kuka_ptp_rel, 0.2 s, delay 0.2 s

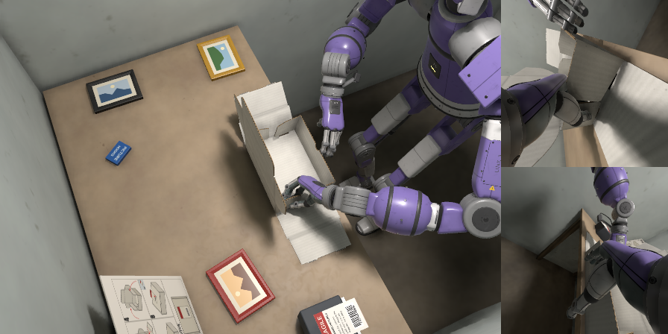R joints 18 24 -31 129 34 -65 -38, 345 -11 850, 30 8 -95, 25 95 16, 96, tips 15 -13 123, 21 105 125, 4 107 125, -13 107 121. L joints 52 48 -53 98 74 -32 -84, 523 128 835, 67 -7 -74, 9 100 -1, 0, tips 16 -38 124, 22 -50 126, 5 -50 125, -12 -50 121. Torso joints 465. Base. Camera 835 549 2092, -18 -41 -90, -91 41 0

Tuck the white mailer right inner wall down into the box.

R: PTP_REL {A1 0.89, A2 -1.28, A3 -1.30, A4 -0.87, A5 -0.94, A6 -0.35, A7 0.02}
L: PTP_REL {A1 0.00, A2 0.02, A3 0.01, A4 -0.02, A5 0.08, A6 0.01, A7 -0.07}
